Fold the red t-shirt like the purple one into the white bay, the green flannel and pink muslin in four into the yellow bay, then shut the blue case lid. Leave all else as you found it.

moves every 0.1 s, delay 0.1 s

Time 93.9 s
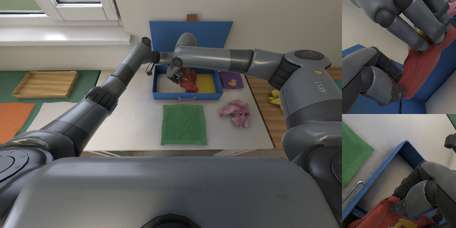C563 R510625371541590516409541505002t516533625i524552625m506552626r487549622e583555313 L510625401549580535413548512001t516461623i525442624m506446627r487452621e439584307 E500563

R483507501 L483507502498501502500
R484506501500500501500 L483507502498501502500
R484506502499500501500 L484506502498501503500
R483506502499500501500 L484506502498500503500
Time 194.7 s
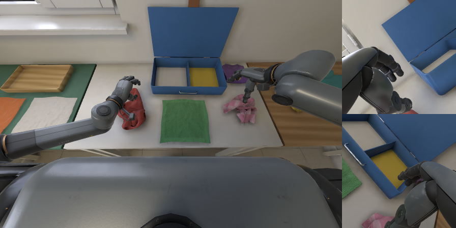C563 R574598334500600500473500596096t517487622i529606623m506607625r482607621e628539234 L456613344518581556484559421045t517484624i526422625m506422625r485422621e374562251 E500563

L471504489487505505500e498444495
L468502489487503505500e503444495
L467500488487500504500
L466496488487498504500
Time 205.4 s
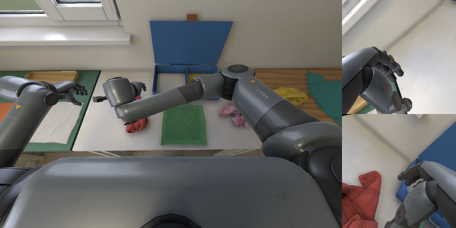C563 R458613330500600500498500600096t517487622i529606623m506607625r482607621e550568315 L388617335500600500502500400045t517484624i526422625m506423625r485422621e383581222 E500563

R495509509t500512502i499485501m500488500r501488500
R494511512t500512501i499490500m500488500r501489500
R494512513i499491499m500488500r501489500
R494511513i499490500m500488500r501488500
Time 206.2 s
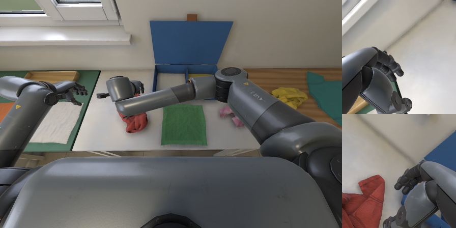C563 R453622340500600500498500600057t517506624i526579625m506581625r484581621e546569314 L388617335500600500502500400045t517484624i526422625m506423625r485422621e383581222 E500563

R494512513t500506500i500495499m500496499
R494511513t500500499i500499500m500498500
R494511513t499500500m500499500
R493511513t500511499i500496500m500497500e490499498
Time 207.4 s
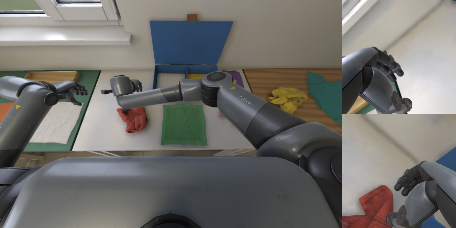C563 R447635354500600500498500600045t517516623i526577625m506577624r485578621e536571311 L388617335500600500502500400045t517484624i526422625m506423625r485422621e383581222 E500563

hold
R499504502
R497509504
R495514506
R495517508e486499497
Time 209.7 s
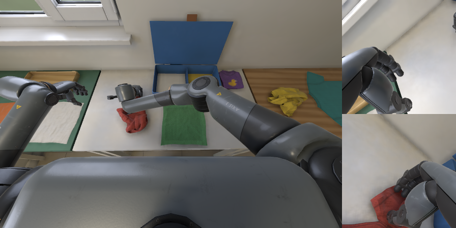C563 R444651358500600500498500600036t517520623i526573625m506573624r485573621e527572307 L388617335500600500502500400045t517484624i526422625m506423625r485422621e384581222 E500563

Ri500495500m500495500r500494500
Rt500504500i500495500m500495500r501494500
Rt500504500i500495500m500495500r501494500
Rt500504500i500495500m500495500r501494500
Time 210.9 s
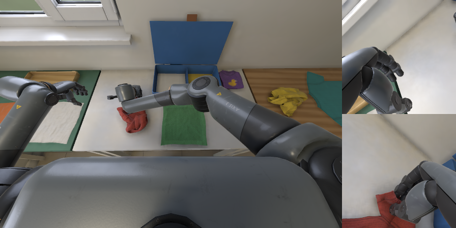C563 R444651358500600500498500600006t517532624i524555625m506555625r487551621e527572308 L388617335500600500502500400045t517484624i526422625m506423625r485422621e384581222 E500563

Rt500507500i499494499m500494500
Rt500508499m500494499
Rt501511497i499494498m500496498
Rt503524492i499487495m500492496
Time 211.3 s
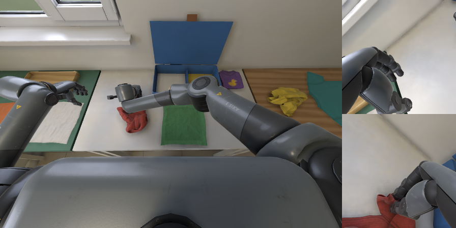C563 R444651358500600500498500600001t516534625i524551625m506551626r487547621e527572308 L388617335500600500502500400045t517484624i526422625m506423625r485422621e383581222 E500563

Rt504535485i498481491m500488494
Rt505537483i498479490m500487493
hold
hold
hold
hold
hold
R500501500
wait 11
R500494499501500500500
R501487499
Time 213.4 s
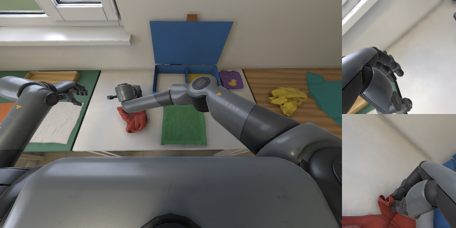C563 R444651358500600500498500600000t516536625i524550625m506551626r487547621e527572308 L388617335500600500502500400045t517484624i526422625m506423625r485422621e383581222 E500563

R502479498501500500500
R503472497501500500500
R503469497502500500500e510483511
R504470497
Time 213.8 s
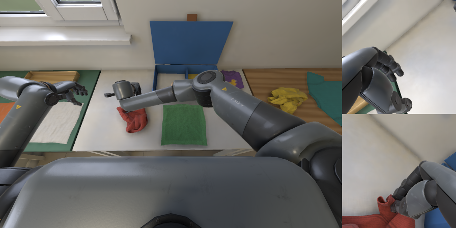C563 R444642357500600502498498600000t516536625i524550625m506551626r487547621e531568311 L388617335500600500502500400045t517484624i526422625m506423625r485422621e384581222 E500563

R504470496501500500500
R504470496502500500500
R504471495503500500500
R504471495504500500500
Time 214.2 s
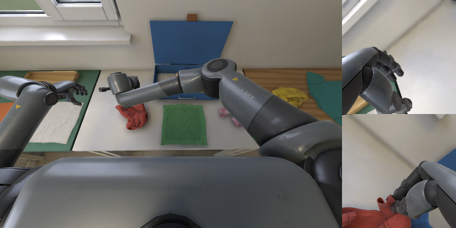C563 R446628356499600505498495600000t516536625i524550625m506551626r487547621e536562314 L388617335500600500501500400045t517484624i526422625m506423625r485422621e383581222 E500563

R505471494505500499500e508485505
R505471493505500499500e506483505
R506471493505500500500
R506471493506500500500
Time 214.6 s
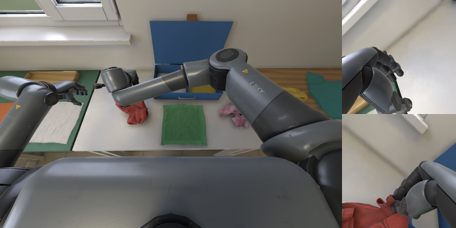C563 R448615353500599512498488599000t516536625i524550625m506551626r487547621e539555317 L388617335500600500501500400045t517484624i526422625m506423625r485422621e383581222 E500563

R506471492506500500500
R507472492506500500500
R507472492506500500500e505485503
R507472492506500500500
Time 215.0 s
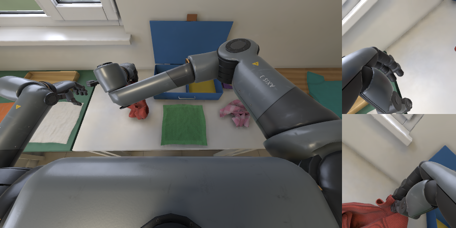C563 R451603350499598521498479598000t516536625i524550625m506551626r487547621e543551318 L388617335500600500502500400045t517484624i526422625m506423625r485422621e383581222 E500563

R507471492506500500500
R507471493506500500500
R507472494506501499500
R507472494506500499500
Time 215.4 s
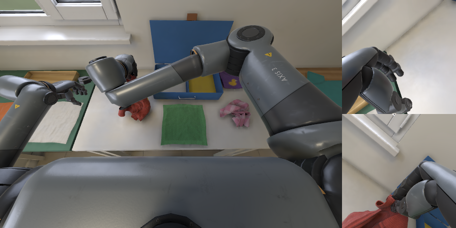C563 R454589347499595530498469595000t516536624i524550625m506551626r487547621e546544319 L388616335500600500501500400045t517484624i526422625m506423625r485422621e383581222 E500563

R507471494506500500500e506484501
R508471495507500500500e505484500
R508472495507500500500e506484500
R508472495506500500500
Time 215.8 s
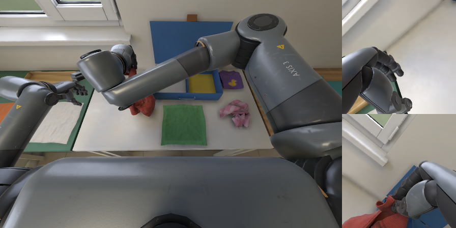C563 R457577345499592540498460592000t516536624i524550625m506551626r487547621e548539319 L388617335500600500502500400045t517484624i526422625m506423625r485422621e384581222 E500563

R508471495506500500500
R508471496507501500500
R508472496507500500500
R509472496507500500500
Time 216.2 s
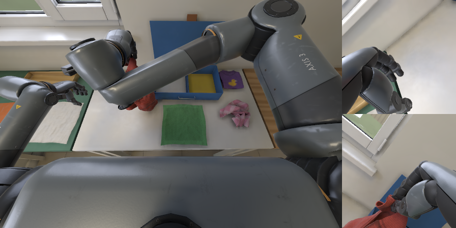C563 R461564343499587549499451587000t516536624i524550625m506551626r487547621e551533319 L388617335500600500502500400045t517484624i526422625m506423625r485422621e383581222 E500563

R509471496507500500500e505484497
R509471496506500500500e506475495
R509472497506500500500e508467492
R509473497507501500500e508462489
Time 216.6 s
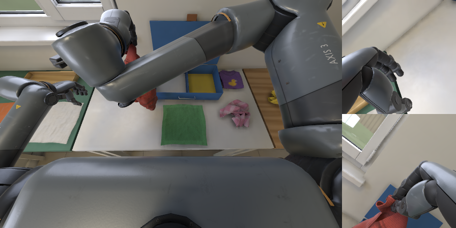C563 R465552342498582557498443582000t516536624i524550625m506551626r487547621e554525318 L388617335500600500501500400045t517484624i526422625m506423625r485422621e383581222 E500563

R507477497505500500500e506465487
R505483498503500500500e505473489
R503491500e503486494
Re500495498
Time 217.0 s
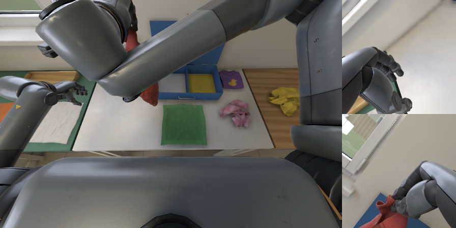C563 R468541341499577564499436577000t516537624i524550625m506551626r487547621e557511313 L388617335500600500502500400045t517484624i526422625m506423625r485422621e383581222 E500563

hold
hold
hold
hold
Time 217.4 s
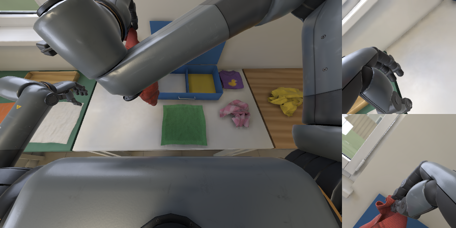C563 R468541341499577564499436577000t516537624i524550625m506551626r487547621e557510312 L388617335500600500502500400045t517484624i526422625m506423625r485422621e384581222 E500563

R500500499501500500500
hold
R500500500
hold
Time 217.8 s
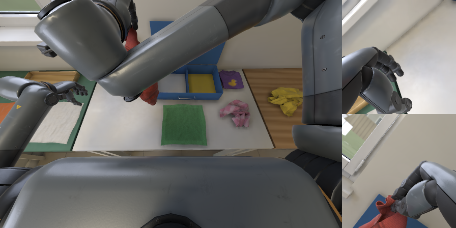C563 R468541341499576564499436576000t516537624i524550625m506551626r487547621e557510313 L388617335500600500502500400045t517484624i526422625m506423625r485422621e383581222 E500563

hold
hold
hold
hold
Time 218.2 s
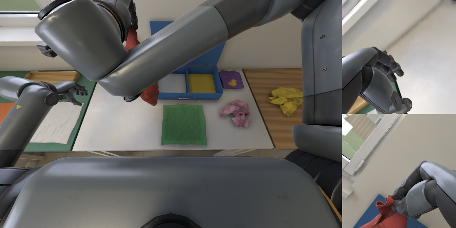C563 R468541341499576564499436576000t515537624i524550625m506551626r487547621e557510313 L388617335500600500502500400045t517484624i526422625m506423625r485422621e383581222 E500563

hold
hold
hold
L502498498502502498500
L503497496505506497500
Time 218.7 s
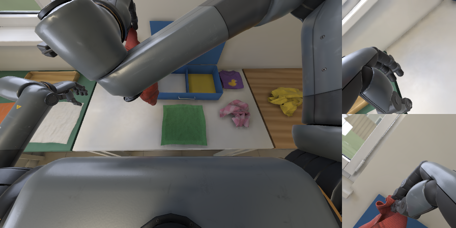C563 R468541341499576564499436576000t515537624i524550625m506551626r487547621e557510313 L388617335500600500502500400045t517484624i526422625m506423625r485422621e384581222 E500563

L504495494507509496500
L505493493510511494500
L506493493511512494500
L506494493511513494500
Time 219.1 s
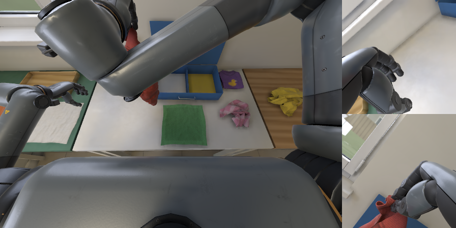C563 R468541341499576564499436576000t515537624i524550625m506551626r487547621e557510313 L390615333507599511489511401045t517484624i526422625m506423625r485422621e386582216 E500563

L505494493510513494500
L505494494510512494500
L505494494511512494500
L505494493511513494500
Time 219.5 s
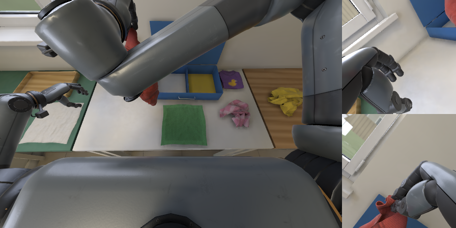C563 R468541341499576564499436576000t515537624i524550625m506551626r487547621e557510313 L393612331519595524473529408045t517484624i526422625m506423625r485422621e390584211 E500563

L506494493510513494500
L506494494510513494500
L505494494511513494500
L505495494511513493500
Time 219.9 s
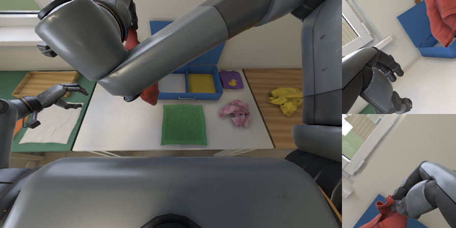C563 R468541341499576564499436576000t515537624i524550625m506551626r487547621e557510313 L396609328533588534459546421045t517484624i526422625m506423625r485422621e394590211 E500563

L506494495510512494500
L506494495510512494500
L505494494511513494500
L505494494511513494500
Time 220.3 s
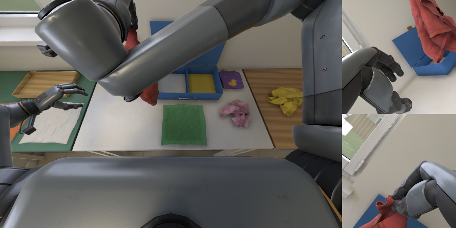C563 R468541341499576564499436576000t515537624i524550625m506551626r487547621e557510313 L399606326548578541451562439045t517484624i526422625m506423625r485422621e398596214 E500563

L506495495510513494500
L506495495510512494500
L504496496508510495500
L503497497505507497500
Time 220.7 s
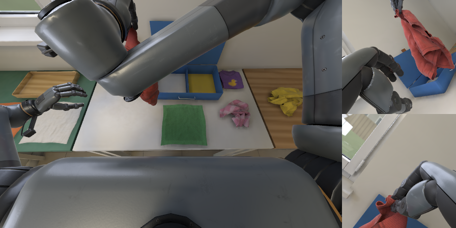C563 R468541341499576564499436576000t515537624i524550625m506551626r487547621e557510313 L402603324563566542447575461045t517484624i526422625m506423625r485422621e400600221 E500563

L502498498503504498500
hold
hold
L502501505499503500500
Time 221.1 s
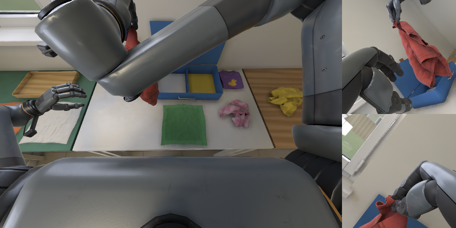C563 R468541341499576564499436576000t515537624i524550625m506551626r487547621e557510313 L403603323568561541448579469045t517484624i526422625m506423625r485422621e400601223 E500563

L503502511499506500500
L505503518500509500500
L506504523500512500500
L507503525500513501500
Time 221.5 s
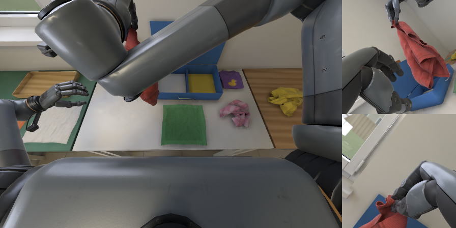C563 R468541341499576564499436576000t515537624i524550625m506551626r487547621e557510313 L404603327571561535445579473045t517484624i526422625m506423625r485422621e397601231 E500563

L507503525500513501500e489492541
L507504524500513500500
L507503524500513500500
L507503524500513500500
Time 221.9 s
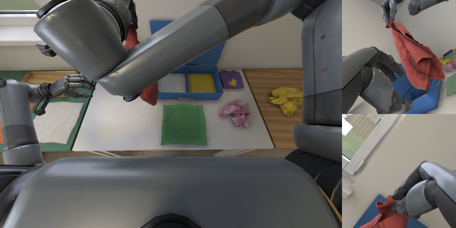C563 R468541341499576564499436576000t515537624i524550625m506551626r487547621e557510313 L407605337577561520441579485045t517484624i526422625m506423625r485422621e393598249 E500563

L507504524500513500500
L507504524500513501500e502480546
L508503524500512501500e502474545
L507502519500510501500e501473538
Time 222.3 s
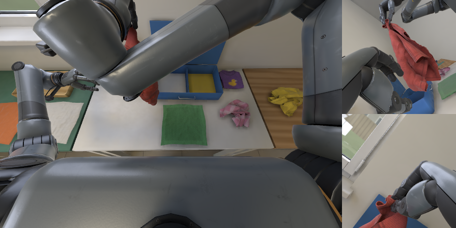C563 R468541341499576564499436576000t515537624i524550625m506551626r487547621e557510312 L411606347579561503439579497045t517484624i526422625m506423625r485422621e394591270 E500563

L504502513500507501500e499475527
Le497485514
L499500501
L500500499500500500500
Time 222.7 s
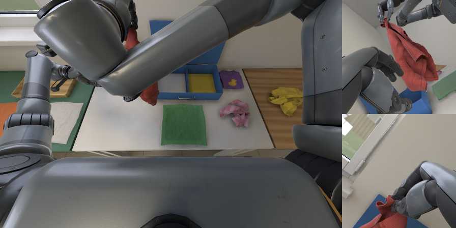C563 R468541341499577564499436576000t515537624i524550625m506551626r487547621e557510312 L412607353579562495439579504045t517484624i526422625m506423625r485422621e394581282 E500563

hold
hold
hold
hold
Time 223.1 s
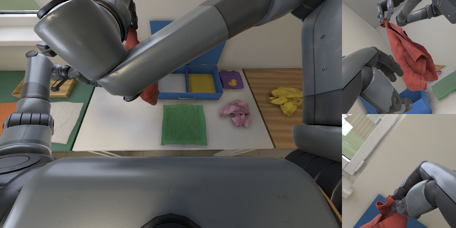C563 R468541341499576564499436576000t515537624i524550625m506551626r487547621e557510313 L412607353579562494439579504045t517484624i526422625m506423625r485422621e394581282 E500563

hold
hold
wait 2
L502497501498499502500
L504495501495498505500
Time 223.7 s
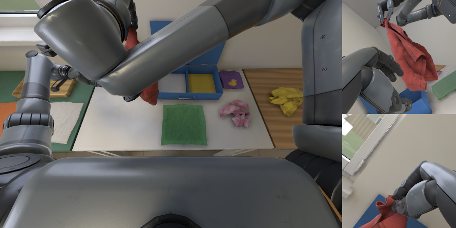C563 R468541341499576564499436576000t515537624i524550625m506551626r487547621e557510313 L412607353579562494439579504045t517484624i526422625m506423625r485422621e394581282 E500563

L507492499492497507500
L510490499490496509500
L512490499489495510500
L513490499489495510500
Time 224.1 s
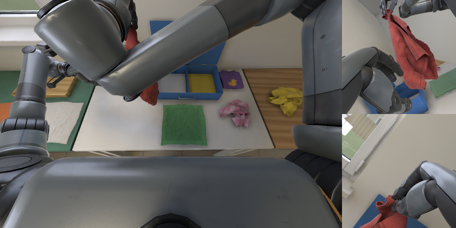C563 R468541341499576564499436576000t515537624i524550625m506551626r487547621e557510313 L415605353572569490431572493045t517484624i526422625m506423625r485422621e391582277 E500563

L514490499489495510500
L515491499490495510500
L515492499490495509500
L516492499489495509500
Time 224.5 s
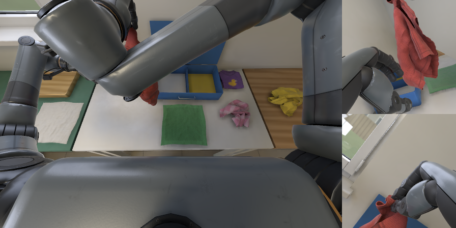C563 R468541341499576564499436576000t515537624i524550625m506551626r487547621e557510313 L421601353561577483421557476045t517484624i526422625m506423625r485422621e387580272 E500563

L517493499489495510500
L518493498489495510500
L519493498489495508500
L518494498489494507500
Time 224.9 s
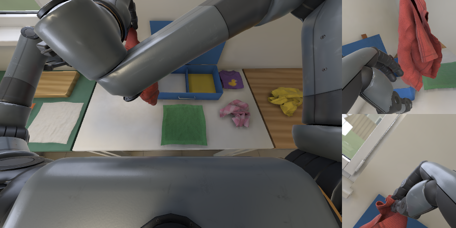C563 R468541341499576564499436576000t515537624i524550625m506551626r487547621e557510313 L428598352551582474416539462045t517484624i526422625m506423625r485422621e384576270 E500563

L519495498488493506500e495490499
L521495498488492505500e496491500
L523495497488492504500e497492500
L525496496488492504500
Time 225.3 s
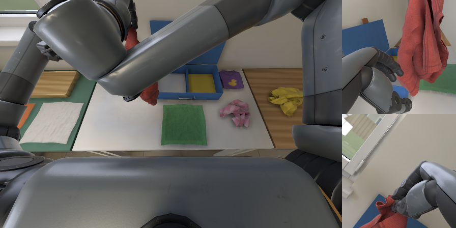C563 R468541341499576564499436576000t515537624i524550625m506551626r487547621e557510313 L436596350546581464418523447045t517484624i526422625m506423625r485422621e382572270 E500563

L526496495488492504500
L525496496488492504500
L521497497490494504500
L515499497493496503500
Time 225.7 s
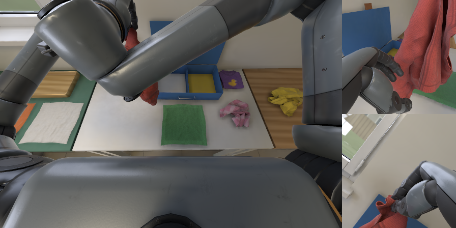C563 R468541341499576564499436576000t515537624i524550625m506551626r487547621e557510313 L447594348546576454424506435045t517484624i526422625m506423625r485422621e381569271 E500563

L508499498
L503499500499499500500
L500500500
hold
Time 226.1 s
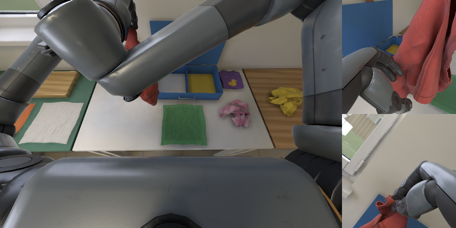C563 R468541341499576564499436576000t515537624i524550625m506551626r487547621e557510313 L452593347545574451427500432045t517484624i526422625m506423625r485422621e382568272 E500563

hold
hold
L499500498t500505500i500495500m500494500r500495500
L498500497t500508500i501492500m500491500r499492500
L498501495
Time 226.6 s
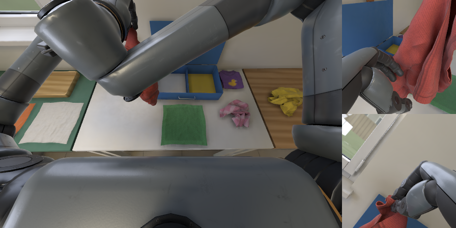C563 R468541341499576564499436576000t515537624i524550625m506551626r487547621e557510313 L451594347546574451427500432047t517485624i526421625m506422625r485421621e381569272 E500563

L497502494m500496500
L496502493r500498500
L497501493
L498501494
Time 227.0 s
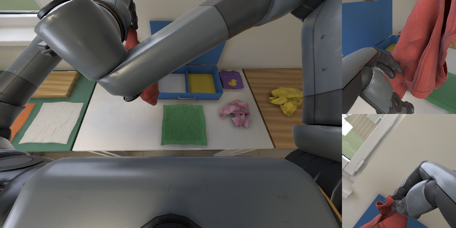C563 R468541341499576564499436576000t515537624i524550625m506551626r487547621e557510313 L450594345546574451427500432061t517492624i527414625m506414625r484414621e380568269 E500563

L498501496
hold
hold
hold
